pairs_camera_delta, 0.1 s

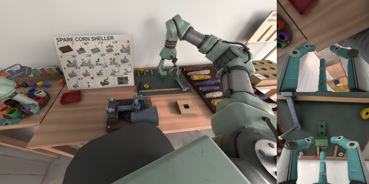R 172 -148 612, 0 68 74, -92 -28 27, 50, tips 0 -33 146, 28 17 147, -29 17 147. L -386 70 317, -1 67 74, 99 -8 8, 45, tips 0 30 146, 27 -15 147, -26 -16 146. Base. Head -22 47. Camera 429, 0 -68 -73

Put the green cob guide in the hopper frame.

R: position x=+0 y=+3 z=+3 grip=+1 thumb thumb_x=+0 thumb_y=+0 thumb_z=+0 index index_x=+0 index_y=+0 index_z=+0 middle middle_x=+0 middle_y=+0 middle_z=+0 | L: position x=+0 y=+0 z=+0 grip=+1 thumb thumb_x=+0 thumb_y=+0 thumb_z=+0 index index_x=+0 index_y=+0 index_z=+0 middle middle_x=+0 middle_y=+0 middle_z=+0 | base forward=+0 left=+0 turn_left=+0.0
